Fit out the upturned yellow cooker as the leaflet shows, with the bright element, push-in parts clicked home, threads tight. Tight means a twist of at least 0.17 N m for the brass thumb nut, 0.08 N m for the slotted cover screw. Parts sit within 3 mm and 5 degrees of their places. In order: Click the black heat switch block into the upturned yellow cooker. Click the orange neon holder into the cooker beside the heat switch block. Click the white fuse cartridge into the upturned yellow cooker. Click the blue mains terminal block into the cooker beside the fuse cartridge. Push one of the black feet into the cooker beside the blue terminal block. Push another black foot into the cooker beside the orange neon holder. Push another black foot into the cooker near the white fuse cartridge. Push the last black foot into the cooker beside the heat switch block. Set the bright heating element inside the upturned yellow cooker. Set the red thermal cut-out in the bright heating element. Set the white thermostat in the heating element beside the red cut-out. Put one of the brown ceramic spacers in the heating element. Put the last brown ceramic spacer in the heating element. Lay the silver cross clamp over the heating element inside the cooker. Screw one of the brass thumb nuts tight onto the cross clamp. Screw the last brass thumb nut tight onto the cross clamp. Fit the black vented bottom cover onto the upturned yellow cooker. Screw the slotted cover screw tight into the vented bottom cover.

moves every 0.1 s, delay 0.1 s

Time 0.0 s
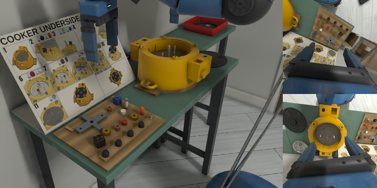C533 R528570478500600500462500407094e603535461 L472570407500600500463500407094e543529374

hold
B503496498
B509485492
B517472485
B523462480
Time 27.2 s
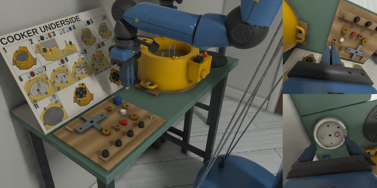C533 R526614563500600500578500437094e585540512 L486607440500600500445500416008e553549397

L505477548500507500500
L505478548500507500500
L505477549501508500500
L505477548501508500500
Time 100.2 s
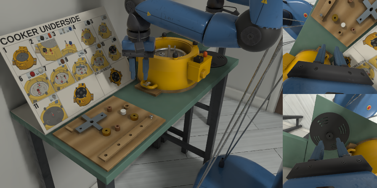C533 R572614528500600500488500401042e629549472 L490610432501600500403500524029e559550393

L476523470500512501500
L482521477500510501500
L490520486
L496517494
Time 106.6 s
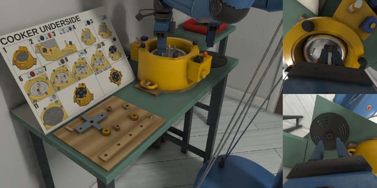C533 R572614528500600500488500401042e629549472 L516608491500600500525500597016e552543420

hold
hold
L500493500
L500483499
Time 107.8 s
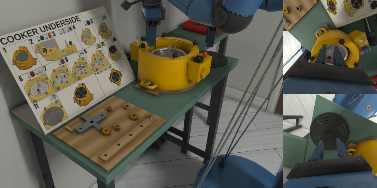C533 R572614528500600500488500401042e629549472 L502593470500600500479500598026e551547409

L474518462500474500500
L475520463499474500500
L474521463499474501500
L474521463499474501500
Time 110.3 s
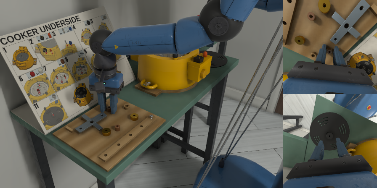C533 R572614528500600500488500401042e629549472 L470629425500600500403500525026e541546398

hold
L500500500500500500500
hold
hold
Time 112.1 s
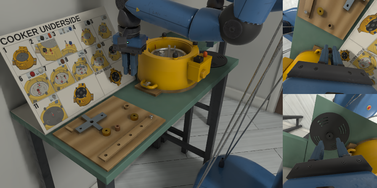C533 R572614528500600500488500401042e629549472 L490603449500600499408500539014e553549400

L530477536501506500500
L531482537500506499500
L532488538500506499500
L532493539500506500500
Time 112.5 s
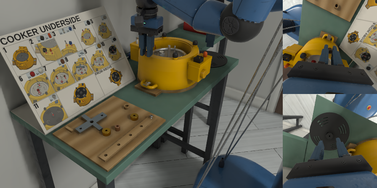C533 R572614528500600500488500401042e629549472 L504595465499600500412500547014e555548404

L533495539500506500500
L533496539501506499500
L533496538501506499500
L531497537500506500500
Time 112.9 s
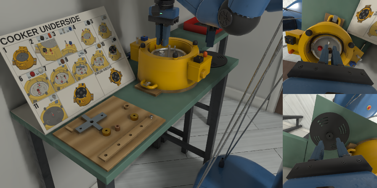C533 R572614528500600500488500401042e629549472 L519593482500600500417500555014e556547412

L528499533500506500500
L520507523
L511515513501502499500
L504514505
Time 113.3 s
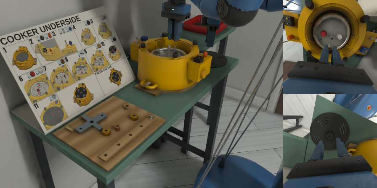C533 R572614528500600500488500401042e629549472 L529597493500600500420500560014e557545419

L500510501
hold
hold
hold
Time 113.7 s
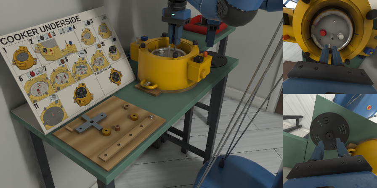C533 R572614528500600500488500401042e629549472 L529599494500600500420500560014e557545419

L501500500
hold
hold
L500501500
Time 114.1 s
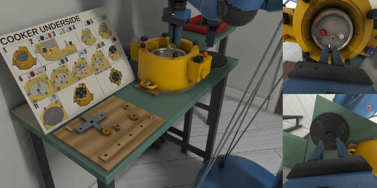C533 R572614528500600500488500401042e629549472 L529599494500600500420500560014e557545419

L500503500
L500505500499500500500
L500505500
L500505500
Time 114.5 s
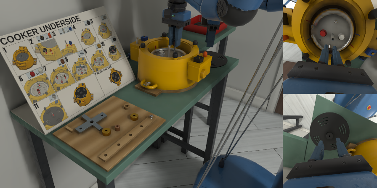C533 R572614528500600500488500401042e629549472 L529601494500600499420501560014e557545419

L500506499
L500506499
L500505500
L500505500
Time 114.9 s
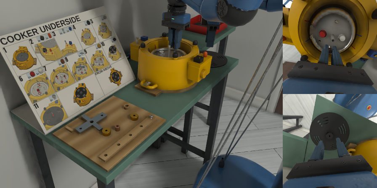C533 R572614528500600500488500401042e629549472 L529604493500600499420501560014e557545419

L500505500
L500505500
L500505500
L500505500
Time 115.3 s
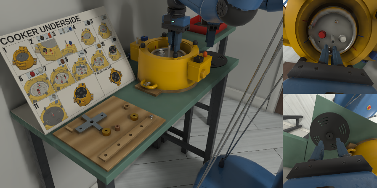C533 R572614528500600500488500401042e629549472 L529606494500600499420501560014e557545419

L500505500
L500505500
L500505500
L500504500
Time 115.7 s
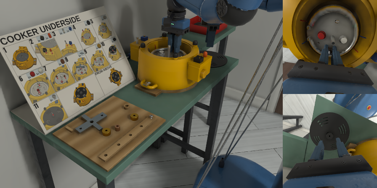C533 R572614528500600500488500401042e629549472 L529609494500600499420501560014e556544419

hold
L500500500
hold
hold
hold
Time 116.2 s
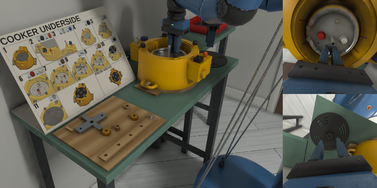C533 R572614528500600500488500401042e629549472 L529609494500600499420501560014e556544419

hold
hold
L500500500500500500510
hold
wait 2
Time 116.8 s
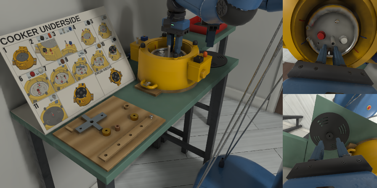C533 R572614528500600500488500401042e629549472 L529609494500600499420501560024e556544419

hold
L501492500
L501480500
L498469496
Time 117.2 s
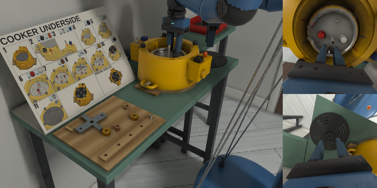C533 R572614528500600500488500401042e629549472 L529605494500600499420501560024e557545419

L493463488500499500500
L487472475500498500500
L480490462500497500500
L475502454500496500500
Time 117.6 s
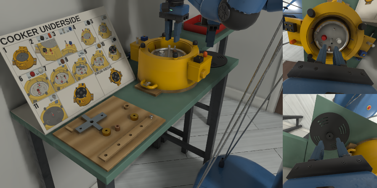C533 R572614528500600500488500401042e629549472 L523594484500600500419500558024e557547412

L474505452500496500500
L474505453500496500500
L475505454499496500500
L475506454499497500500
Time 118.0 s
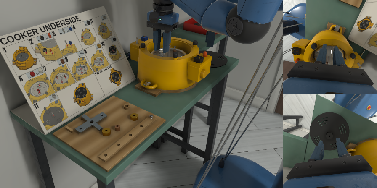C533 R572614528500600500488500401042e629549472 L512596462501600500415500553024e559550400

L475509454500497501503
L475513455500496501500
L476516455499496500500
L476518456499496500500
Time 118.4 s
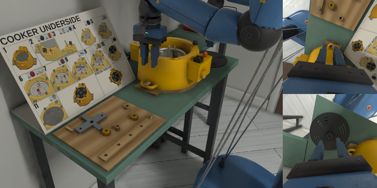C533 R572614528500600500488500401042e629549472 L501601442501600500412500548024e562551392

L476519457500496501500
L476519456500496501500
L476519456499496501500
L475519456499497501500
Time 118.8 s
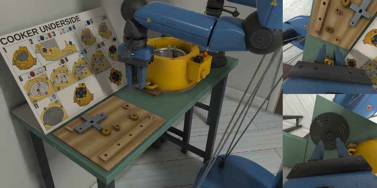C533 R572614528500600500488500401042e629549472 L490610423500600500410500543027e563551390

L475518456500497500500
L478518461500496500500
L482518469499497501500
L488517479499498501500
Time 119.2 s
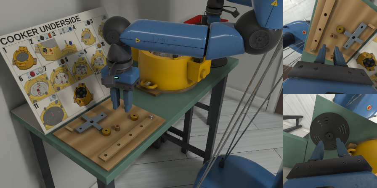C533 R572614528500600500488500401042e629549472 L481618406500600501408500538027e558550390

L494517490
L498513497
hold
hold
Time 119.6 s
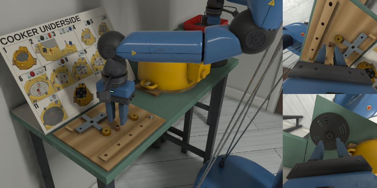C533 R572614528500600500488500401042e629549472 L479623403500600500407500537027e557550389

L500500501
hold
L500502500
L500508500
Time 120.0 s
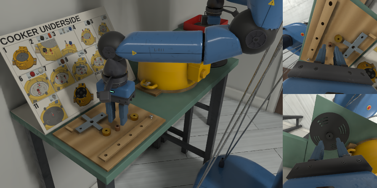C533 R572614528500600500488500401042e629549472 L479623403500600500407500538027e557550390

L500514500
L500513500
L500510500
hold
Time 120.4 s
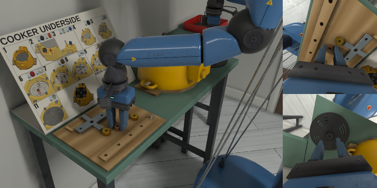C533 R572614528500600500488500401042e629549472 L479629403500600500407500538027e555550390

hold
L500499500500500500473
hold
hold
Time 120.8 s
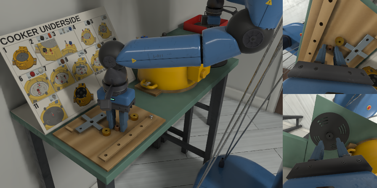C533 R572614528500600500488500401042e629549472 L479629403500600500407500538017e555550390

hold
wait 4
L500500499
L500500498
hold
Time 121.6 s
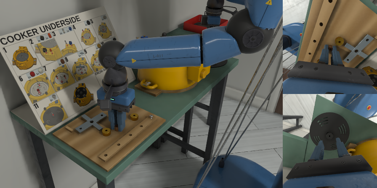C533 R572614528500600500488500401042e629549472 L479629403500600500407500538014e555550390

hold
hold
L500496500
L501490501
L504479507500501500500
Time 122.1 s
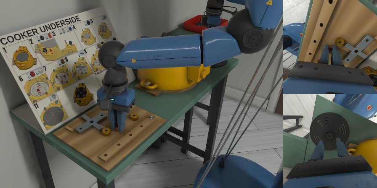C533 R572614528500600500488500401042e629549472 L479628403500600500407500538014e556550390

L508471516500502500500
L514472528500503500500
L519476539500504500500
L522479543500504499500
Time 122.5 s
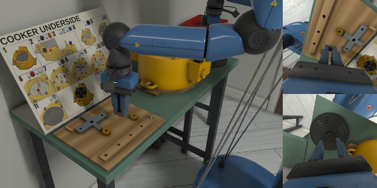C533 R572614528500600500488500401042e629549472 L484616412499600500409499541014e561551390

L522479544500504499500
L522479543501505499500
L522479543501505500500
L521479544501504500500
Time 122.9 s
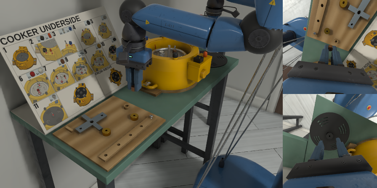C533 R572614528500600500488500401042e629549472 L493607432500600500412500547014e563551391

L521479544500504499500
L522479545500505499500
L522481546501505500500
L522485546501504500500
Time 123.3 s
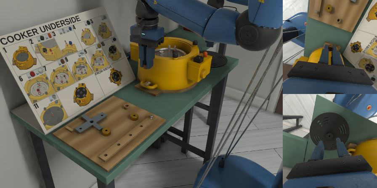C533 R572614528500600500488500401042e629549472 L503598451499600500415500553014e560550397

L523489546500504499500
L522492546500504499500
L521496543501504500500
L515505531501503500500
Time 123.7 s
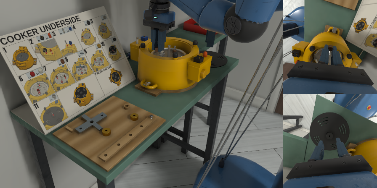C533 R572614528500600500488500401042e629549472 L515593473499600500419500559014e556548407

L509513518500502499500
L504514507
L501510502501500500500
L500506500
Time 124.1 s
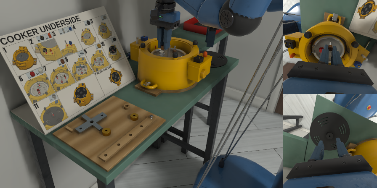C533 R572614528500600500488500401042e629549472 L517599478500600500420500560014e556548409

hold
hold
hold
L500501500
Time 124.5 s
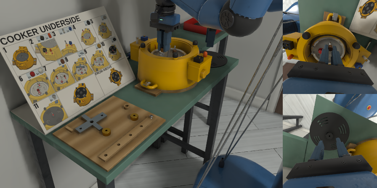C533 R572614528500600500488500401042e629549472 L517599478500600500420500560014e556548409

L500503501
L500504501
L500505501
L500505501
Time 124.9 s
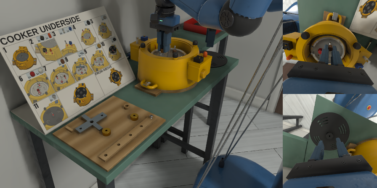C533 R572614528500600500488500401042e629549472 L517601479500600500420500560014e556548409

L500505500
L500505500
L500505500
L500505500
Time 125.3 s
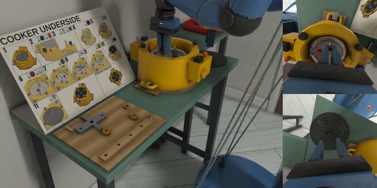C533 R572614528500600500488500401042e629549472 L517603479500600500420500560014e556548409

L500505500
L501506500
L501506500
L500505500
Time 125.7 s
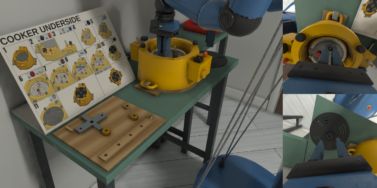C533 R572614528500600500488500401042e629549472 L517606479500600500420500560014e556548409

L500505500
L500505499
L500505499
L500504500
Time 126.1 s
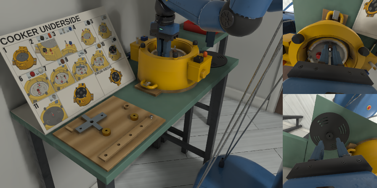C533 R572614528500600500488500401042e629549472 L517608479500600500420500560014e556548409

hold
hold
hold
L500500499500500499510
hold
